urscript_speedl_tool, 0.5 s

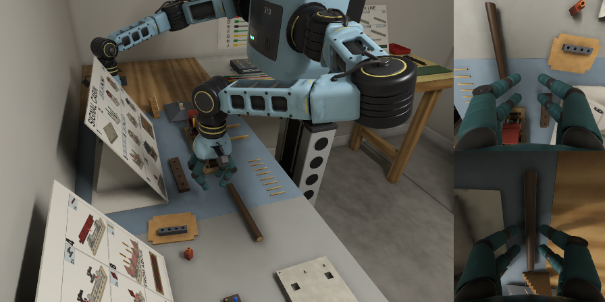R -382 546 1004, 4 100 -9, -34 10 94, 30, tips 19 -23 131, 19 23 131, -19 23 131, -19 -23 131. L -15 489 572, 1 100 0, -95 1 -31, 25, tips 19 21 131, 19 -21 131, -19 -21 131, -19 22 131. Base. Camera 588, 3 58 82, 100 -4 0

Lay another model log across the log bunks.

speedl(in_tool([0.001, 0.003, 0.021, 0.00, 0.00, 0.00]), a=5) # right
rq_move(188) # right
set_thumb([0.000, 0.000, 0.000]) # right
set_index([0.000, 0.000, 0.000]) # right
set_middle([0.000, 0.000, 0.000]) # right
set_ring([0.000, 0.000, 0.000]) # right
speedl(in_tool([0.000, 0.000, 0.000, 0.00, 0.00, 0.00]), a=5) # left
rq_move(198) # left
set_thumb([0.000, 0.000, 0.000]) # left
set_index([0.000, 0.000, 0.000]) # left
set_middle([0.000, 0.000, 0.000]) # left
set_ring([0.000, 0.000, 0.000]) # left
set_base([0.000, 0.000, 0.000])
